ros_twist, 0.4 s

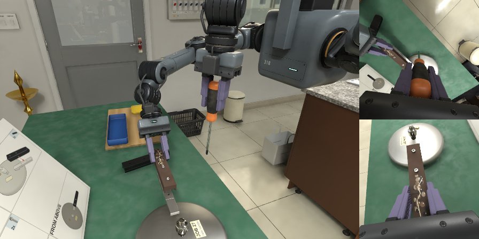R 664 132 95, 8 70 -71, 99 -11 0, 33. L 552 233 293, 6 0 -100, -50 86 -3, 30. Base. Camera 827 650 499, -36 -81 -45, -91 41 0

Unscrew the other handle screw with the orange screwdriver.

right_twist: {linear: {x: 0.001, y: 0.001, z: 0.010}, angular: {x: 0.00, y: 0.00, z: 0.00}}
right_gripper: {position: 0.000}
left_twist: {linear: {x: -0.014, y: -0.001, z: 0.008}, angular: {x: 0.00, y: 0.00, z: 0.00}}
left_gripper: {position: 0.000}
cmd_vel: {linear: {x: 0.000, y: 0.000}, angular: {z: 0.000}}
